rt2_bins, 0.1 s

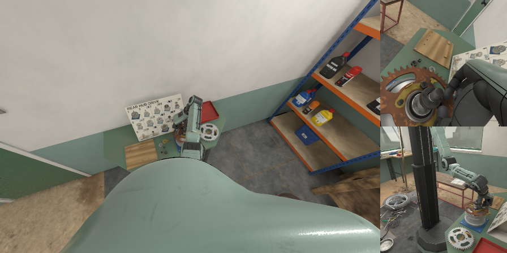R 623 -81 145, -1 -9 -100, 8 99 -9, 5, tips 22 39 129, 24 74 131, 8 52 86, -13 49 77. Base. Head -14 58. Camera 98 -17 992, 52 -13 -85, -24 -97 0

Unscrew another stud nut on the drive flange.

0 128 127 127 128 127 117 244 128 128 128 128 128 128 128 128 128 128 128 129 128 128 128 128 128
